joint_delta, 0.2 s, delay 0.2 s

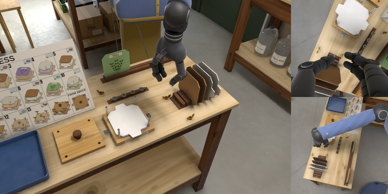R joints 124 11 -132 77 -67 41 -69, 893 -82 1032, -6 -4 -100, -76 -64 7, 26, tips 0 -25 177, 15 23 178, -15 23 178. Torso joints 604. Base. Camera 1572 -300 1626, -70 14 -70, 20 98 0

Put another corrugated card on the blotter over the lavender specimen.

R511508552561557461288501i500500500m500499500
